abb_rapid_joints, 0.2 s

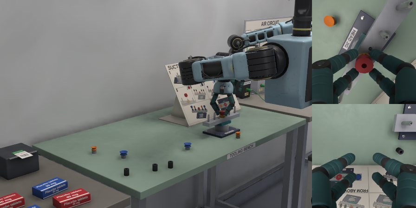R joints 115 51 -121 104 -78 76 137, 476 -240 150, 0 0 -100, 0 100 0, 27, tips 19 -21 131, 19 22 131, -19 22 131, -19 -21 131. L joints 77 7 -87 90 -103 91 112, 409 -58 95, 0 0 -100, 87 50 0, 17, tips 19 17 131, 19 -17 131, -19 -17 131, -19 16 131. Torso joints 736. Base. Camera -649 1492 602, 66 -71 -25, -73 -68 0
T_ROB_R: MoveAbsJ [114.7,51.4,-121.0,103.6,-77.6,75.9,136.5], vmax, fine, tool0;
T_ROB_R: g_MoveTo 26.6;
T_ROB_R: Set_thumb [18.6,-21.3,131.2];
T_ROB_R: Set_index [18.6,21.5,131.3];
T_ROB_R: Set_middle [-18.6,21.5,131.3];
T_ROB_R: Set_ring [-18.6,-21.4,131.2];
T_ROB_L: MoveAbsJ [77.4,6.8,-87.1,89.8,-102.8,91.3,112.4], vmax, fine, tool0;
T_ROB_L: g_MoveTo 17.0;
T_ROB_L: Set_thumb [18.5,16.6,130.9];
T_ROB_L: Set_index [18.6,-16.6,131.0];
T_ROB_L: Set_middle [-18.6,-16.6,131.2];
T_ROB_L: Set_ring [-18.6,16.5,131.3];
Set_torso [735.8];
Set_base [0.0,0.0,0.0];

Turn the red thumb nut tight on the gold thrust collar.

T_ROB_R: g_MoveTo 27.0;
T_ROB_R: Set_index [18.6,21.9,131.3];
T_ROB_R: Set_middle [-18.6,21.9,131.3];
T_ROB_R: Set_ring [-18.6,-21.1,131.3];
T_ROB_L: MoveAbsJ [75.4,6.6,-85.1,89.7,-104.7,93.0,148.4], vmax, fine, tool0;
T_ROB_L: g_MoveTo 17.3;
T_ROB_L: Set_thumb [18.7,17.0,130.9];
T_ROB_L: Set_index [18.6,-16.9,130.9];
T_ROB_L: Set_middle [-18.6,-17.4,131.2];
T_ROB_L: Set_ring [-18.6,17.0,131.3];
